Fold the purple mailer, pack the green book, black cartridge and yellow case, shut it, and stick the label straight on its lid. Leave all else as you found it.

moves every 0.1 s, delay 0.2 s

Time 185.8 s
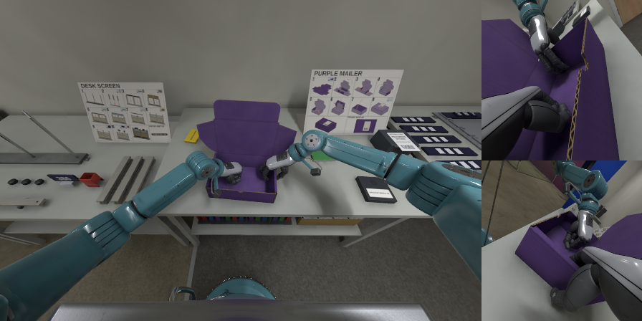C550 R534635341500600500401500510026t516529622i521570625m504570625e600567288 L494641341497599510420504441000t534435601i521458564m505460564e422596274 E500550

hold
hold
R500501501t500504500i500496500m500496500
Rt500505500
Rt500505500
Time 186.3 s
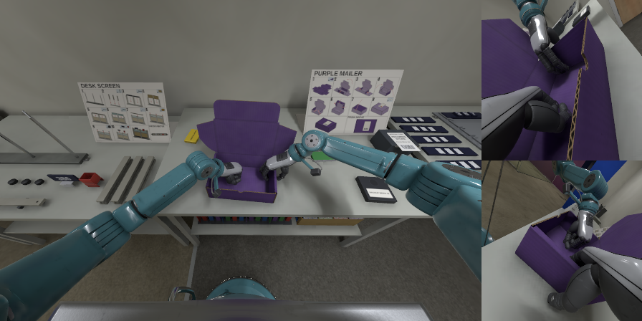C550 R534635341500600500401500510033t515523624i521571625m504571625e600567288 L493641341497599510420503441000t534435600i521458564m505460564e422596274 E500550

R500501501t500504500i500496500m500496500
Rt500504500m500501500 Lt501520515
Ri500501500
Rt500503500
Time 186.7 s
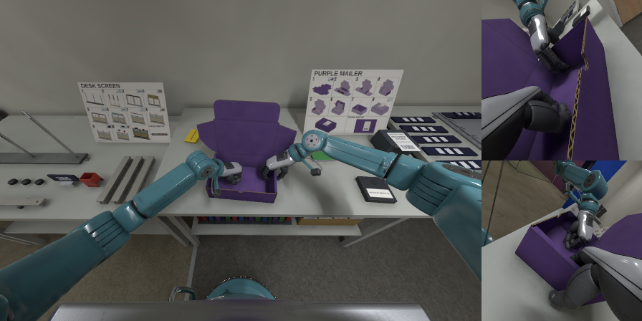C550 R534635341500600500401500510023t515529624i521567625m504567625e600568288 L494641341497599510420503441000t534435600i521458564m505460564e423596274 E500550

Rt500503500
Rt500503500
Rt500503500
Rt500503500i500501500
Rt500503500
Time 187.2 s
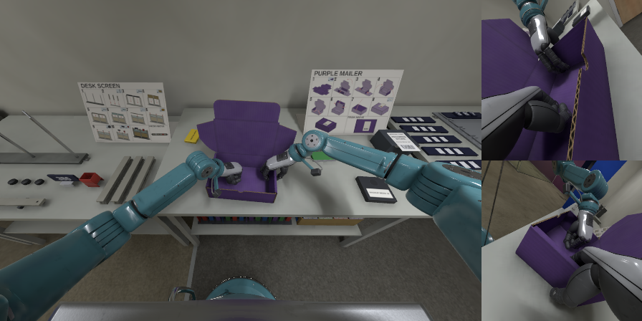C550 R534635341500600500401500510020t515534624i521569625m504569625e600568288 L494641341497599510420503441000t534435600i521458564m505460564e422596274 E500550

Rt500503500
Rt500503500
Rt500503500
Rt500503500
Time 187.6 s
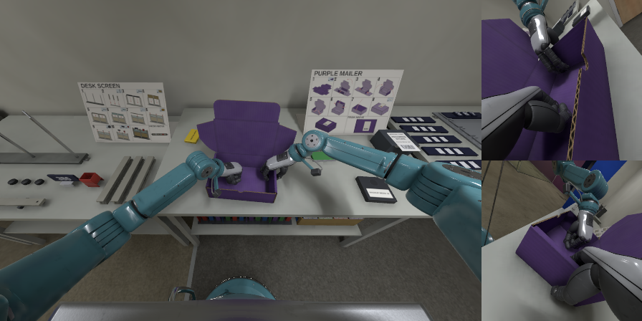C550 R534635341500600500401500510017t515537624i521570625m504569625e600568288 L493641341497599510420503441000t534435600i521458564m505460564e422596274 E500550

Rt500503500 Lt501519515
Rt500503499i499497500m500499500
Rt501514494i499490498m500495499
Rt503524488i499484495m501491497
Rt503526487i500483494m501491497
R500500501m501491497
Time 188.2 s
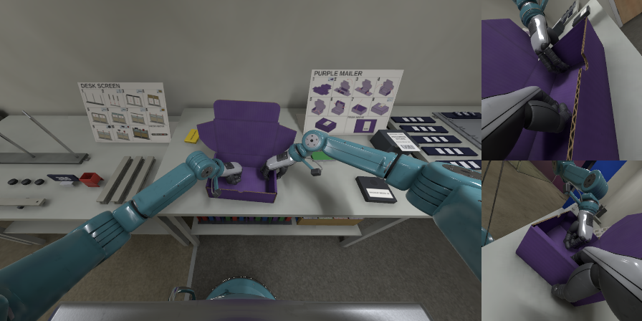C550 R534635341500600500401500510012t516540624i521567625m504568625e600568288 L493641341497599510420503441000t534435601i521458564m505460564e422596274 E500550

hold
R498499501i499488496
hold
R499499501
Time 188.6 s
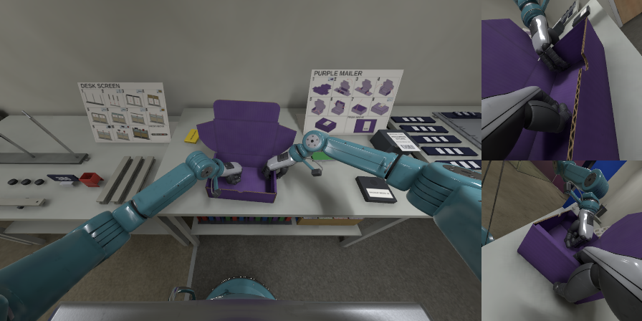C550 R535635341500600500401500510004t516544622i522563624m505563624e600568287 L493641341497599510420503441000t534435601i521458564m505460564e422596274 E500550

hold
R499499501
hold
R500499501
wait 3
Rt503521490i499486496m500494498
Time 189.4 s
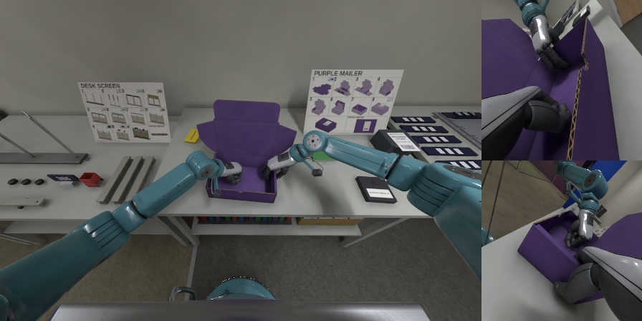C550 R535635341500600500401500510004t516545622i521563624m505564624e600568287 L493641341497599510420504441000t534435601i521458564m505460564e422596274 E500550

hold
hold
Rt503522490i500485495m500493497
hold
Lt501518515
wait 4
R499499500
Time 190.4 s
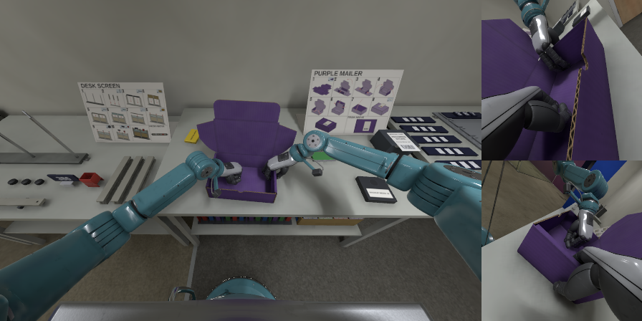C550 R535635341500600500401500510004t516545623i521563625m505564624e600568287 L493641341497599510420504441000t534434601i521458564m505460564e422596274 E500550

Lt501519515
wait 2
L494494497
L495471498
R501498501i499484494m500492497 L497451500t501517512
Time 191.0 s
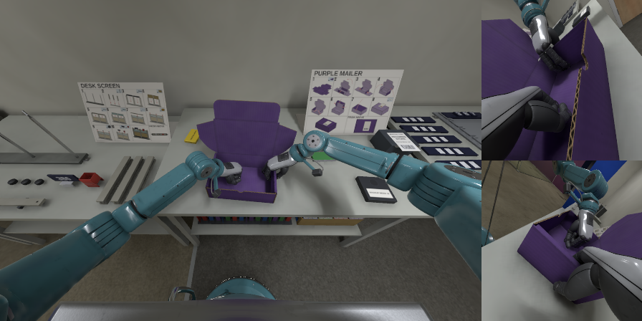C550 R535635341500600500401500510004t516545623i521563625m505564624e600568287 L493641341497600509420503441000t534435601i521458564m505460564e422596274 E500550

L503443499t500496498
L514449493501499501500t500486490
L527460487502498500500t499485489
L539476481503497499500t499490492
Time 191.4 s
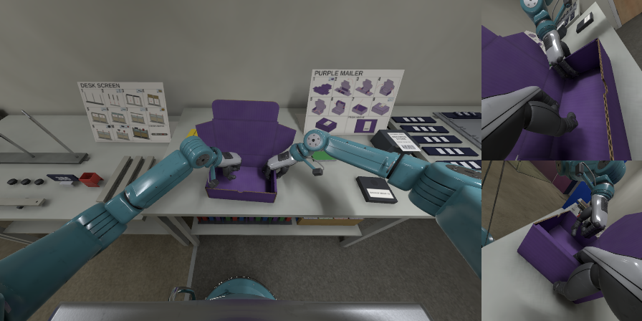C550 R535634340500600500401500510004t516545623i522563625m505564624e601567287 L493622340494599509420500440000t535450614i521458564m505460564e422591280 E500550

L547489476504496499500t499494494
L551496473505496499500
L550499474505496499500
L542513479504497499500
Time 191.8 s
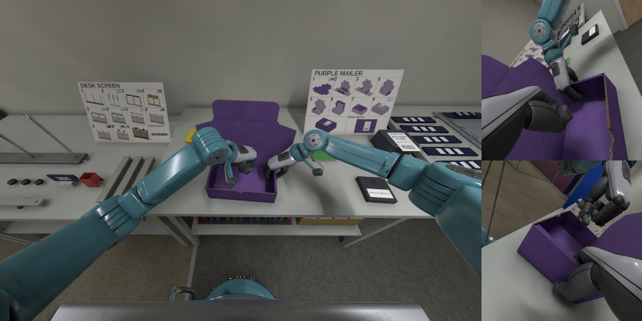C550 R535634340500600500401500510004t516545623i522563625m505564624e601567287 L510613331495599513423504437000t534436604i521458564m505460564e435593281 E500550

L531527485503498499500
L516527492e508508491
L505518497
L498512500500500500500
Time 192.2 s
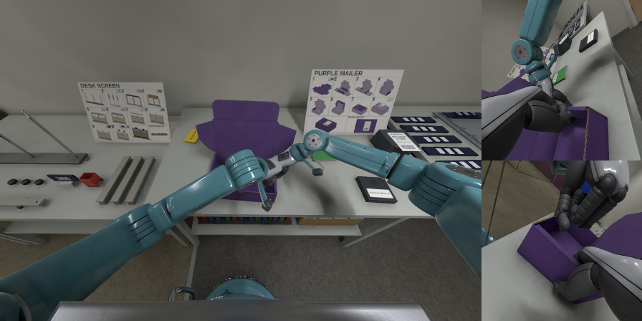C550 R535634340500600500401500510004t516545623i522563625m505564624e601567287 L525619324495598518425509434000t534436602i521458564m505460564e444597277 E500550

L497512500
L497514500
L497516501
L497515500
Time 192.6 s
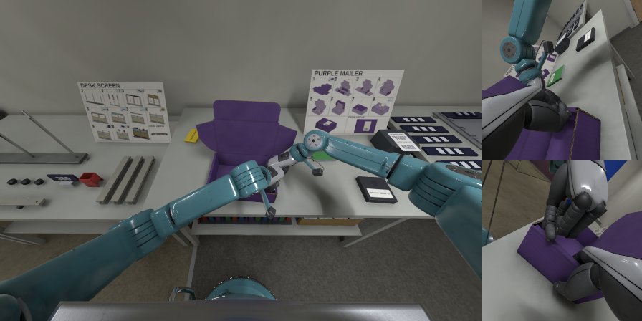C550 R536635340500600500401500510004t516545623i521563625m504564624e601567287 L526622324496598519425510434000t534433599i521458564m505460564e443597276 E500550

hold
hold
Lt500504506
L497514501t500504507
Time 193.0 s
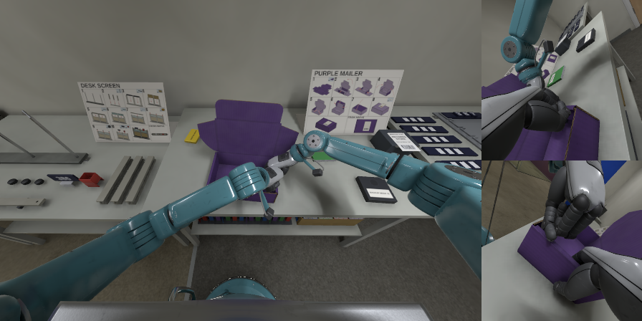C550 R536635341500600500401500510004t516545623i521563625m504564624e601568287 L526623324498598519425511434000t534432596i521457563m505460564e442598276 E500550

L497515501t500505507
L497516501t500505508
L497517501t499506509
L497514501t499507510
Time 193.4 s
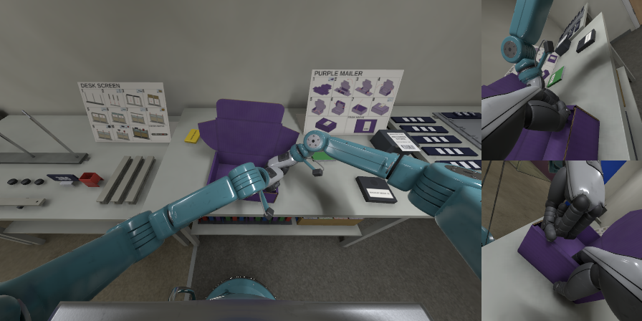C550 R536635341500600500401500510004t516545623i521563625m504564624e601568287 L526623324499598519425512435000t535431596i521457564m505460564e442598276 E500550

L496504501t499508511
Rt504521490m500491496 L496493501t499509511
R499498500 L498483500t499510511
R501499500 L496475500
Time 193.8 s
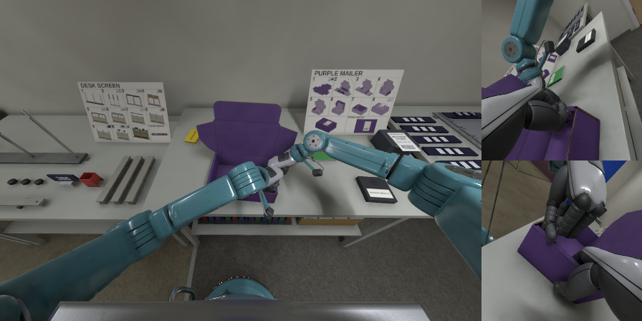C550 R535635340500600500401500510004t516545623i521563625m504564624e601567287 L525622323497598518425510434000t534434602i521457564m505460564e443597276 E500550

R506500502 L480472499t500499500
R512500504 L462475497t501495494
R515500505e504496499 L452478496t501494493
R515500505 L450479495
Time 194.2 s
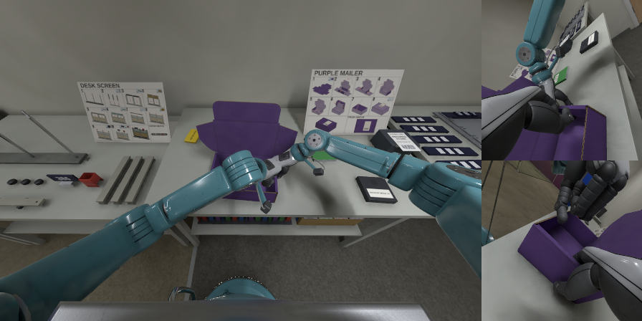C550 R538634341500600500401500510004t516545623i522563625m504564624e601567286 L517611323495598519425509434000t534439607i521458564m505460564e438595278 E500550

R515500505 L450480495500499500500
R514500505 L449483495499498500500e457493494
R515500505 L447490496499495499500t500499499e455494487
R515500506 L446497496498492497500
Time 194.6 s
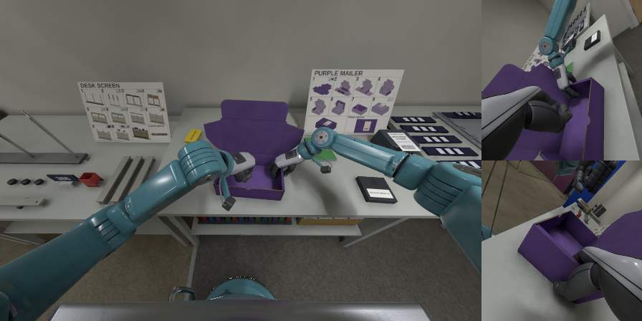C550 R544634343500600500401500510004t516545623i522563625m504564624e603566286 L497603321496598519426509433000t534436603i521458564m505460564e421594276 E500550

R515500505 L446503495498490496500
R515500505 L446506495498489496500
R515500505 L446507495498489496500
R514500505 L447506495498489495500
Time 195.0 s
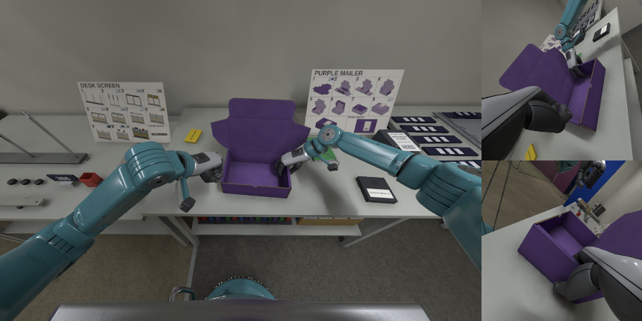C550 R550634345500600500401500510004t516545623i522563625m504564624e604566285 L475603319499599516436512424000t534436602i521458564m505460564e402592265 E500550

R515500506 L447506495498490495500
R515500506 L446506495498490496500
R515500505 L446507496498489496500
R513500504 L450506496499490496500
